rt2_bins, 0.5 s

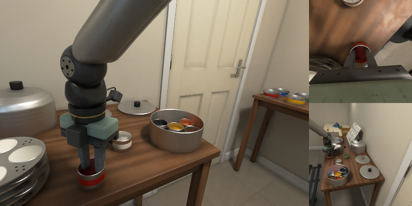R 409 313 43, 0 0 -100, -77 -64 0, 29. Camera 96 353 306, 80 -50 -33, -50 -86 7

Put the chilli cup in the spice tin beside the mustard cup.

0 131 120 182 128 128 128 181
